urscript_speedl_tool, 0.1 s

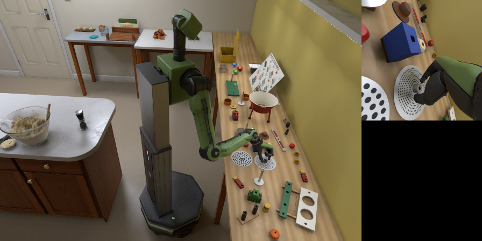R 537 1092 980, 19 89 -41, 90 1 43, 19, tips 15 24 124, 15 71 125, 6 44 74, -10 40 66. Base. Camera 1116, 1 63 78, 100 -2 0

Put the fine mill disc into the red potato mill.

speedl(in_tool([0.000, 0.000, 0.000, 0.00, 0.00, 0.00]), a=5)
rq_move(219)
set_thumb([0.000, 0.011, 0.000])
set_index([0.008, -0.012, 0.000])
set_middle([0.000, 0.000, 0.000])
set_ring([0.000, 0.000, 0.000])
set_base([0.000, 0.000, 0.00])
